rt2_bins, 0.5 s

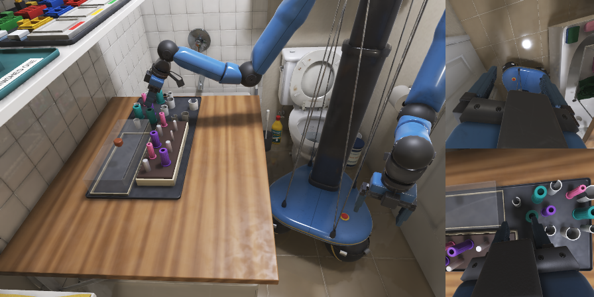R 381 -730 134, 25 -43 -87, -86 -50 0, 48. L 510 150 55, 0 0 -100, 0 -100 0, 94. Camera 1078 -10 683, -66 -37 -66, -46 89 -4

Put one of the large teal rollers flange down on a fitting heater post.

0 116 102 109 129 127 118 125 128 128 128 128 128 128 0
